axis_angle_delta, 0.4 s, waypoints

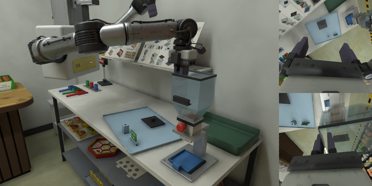R 668 -162 373, 0 0 -100, 89 -46 0, 14. L 463 90 621, 24 9 -97, 34 -94 0, 93. Base. Camera 799 -892 545, -37 88 -31, 92 38 -1

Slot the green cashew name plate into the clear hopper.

right position: -1.2 0.2 4.2; rotation: -0.01 -0.08 -1.00 0.2
left position: 0.0 0.0 0.0
base: 0.0 0.0 0.0
